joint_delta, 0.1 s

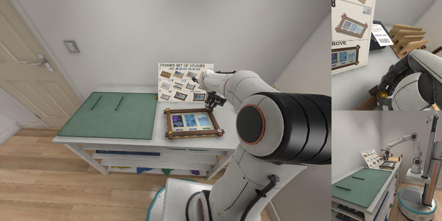R joints -4 8 107 -56 57 63, 637 -59 71, 0 0 -100, 63 -78 0, 12, tips 21 47 177, 34 81 178, 8 81 178, -14 61 80, -31 59 72. Torso joints 340. Base. Camera 22 168 609, 70 10 -71, 15 -99 0

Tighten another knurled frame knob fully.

R466576401426723625488t502510497i499496498m500493497r500500500l501500501 B500500500
